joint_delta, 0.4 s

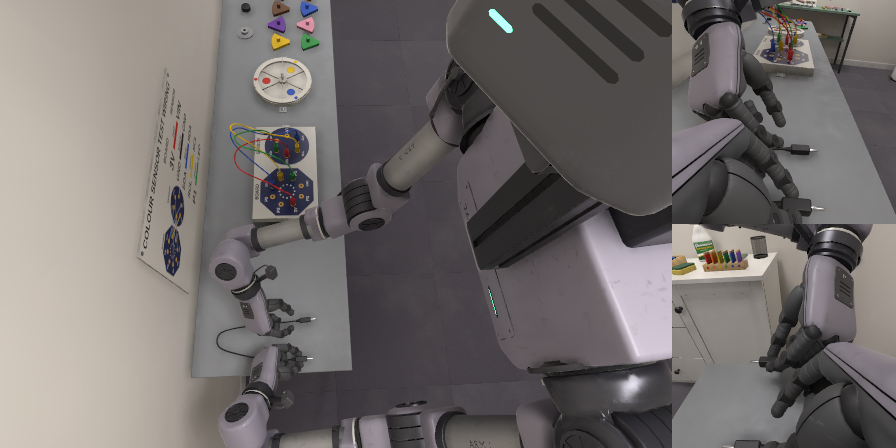R joints 18 -4 55 -145 95 118, 367 -27 847, -61 4 -79, 26 95 -15, 10, tips 15 29 125, 22 64 125, 5 44 74, -11 40 66, -27 37 59. L joints 16 0 58 -143 97 116, 356 65 843, -62 -3 -79, -24 96 15, 0, tips 14 -36 124, 21 -58 125, 5 -45 65, -12 -41 57, -27 -39 52. Torso joints 585. Base. Camera 327 120 1812, -10 -37 -92, -99 14 6

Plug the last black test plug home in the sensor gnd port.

R458505508507470487500t500500500i500500500m500500500r500500500l500500500 L501500499500500500499t503493498i500506498m500500499r500499500l500499500 B500500500
